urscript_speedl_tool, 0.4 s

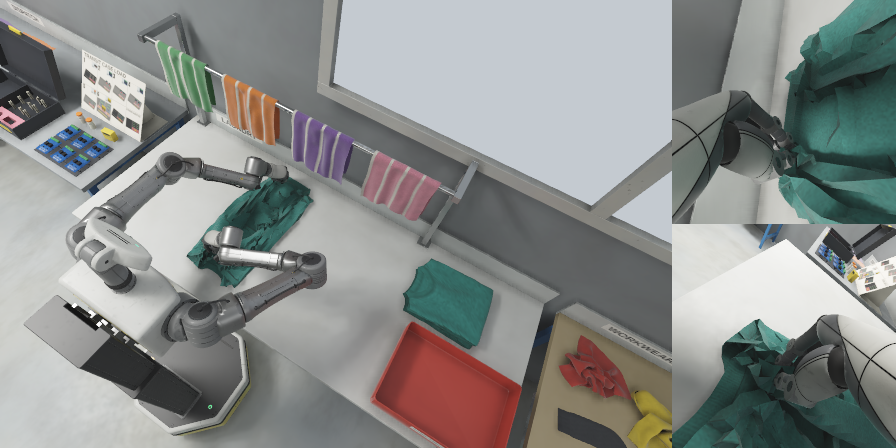R -364 1413 720, 0 100 -1, -85 0 52, 0, tips 19 53 130, 27 63 136, 7 58 134, -12 55 132. L -128 1422 1138, -6 90 42, -99 0 -15, 0, tips 19 -50 132, 26 -61 137, 6 -57 135, -11 -52 131. Base. Camera 1461, 9 84 53, 99 -11 0

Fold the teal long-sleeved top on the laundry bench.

speedl(in_tool([0.006, -0.002, 0.007, 0.00, 0.00, 0.00]), a=5) # right
rq_move(255) # right
set_thumb([0.000, -0.002, 0.003]) # right
set_index([0.000, 0.000, 0.000]) # right
set_middle([0.000, 0.000, 0.000]) # right
set_ring([0.000, 0.000, 0.000]) # right
speedl(in_tool([0.004, -0.001, 0.003, 0.00, 0.00, 0.00]), a=5) # left
rq_move(255) # left
set_thumb([0.000, 0.001, 0.003]) # left
set_index([0.000, 0.000, 0.000]) # left
set_middle([0.000, 0.000, 0.000]) # left
set_ring([0.000, 0.000, 0.000]) # left
set_base([0.000, 0.000, 0.000])
